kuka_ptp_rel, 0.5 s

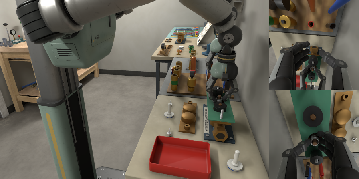R joints 108 -6 -125 70 -60 30 -12, 584 39 96, -2 1 -100, -100 0 2, 22, tips 0 -19 144, 23 17 146, 0 21 147, -23 18 146. L joints 115 26 -122 90 -70 23 -29, 581 184 151, -2 0 -100, 100 0 -2, 26, tips 0 23 145, 23 -21 146, 0 -21 146, -23 -21 146. Torso joints 764. Base. Camera 483 -725 468, -28 86 -42, 96 28 -5

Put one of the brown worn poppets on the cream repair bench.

R: PTP_REL {A1 1.73, A2 0.31, A3 0.79, A4 0.46, A5 -1.12, A6 1.20, A7 -0.24}
R: GRIP(8.3)
R: SET_thumb({thumb_x 0.0, thumb_y -3.3, thumb_z 2.0})
R: SET_index({index_x 0.0, index_y 1.3, index_z 0.3})
R: SET_ring({ring_x 0.0, ring_y 1.0, ring_z 0.2})
L: PTP_REL {A1 0.01, A2 0.04, A3 0.01, A4 0.08, A5 0.00, A6 -0.03, A7 0.04}
L: GRIP(26.4)
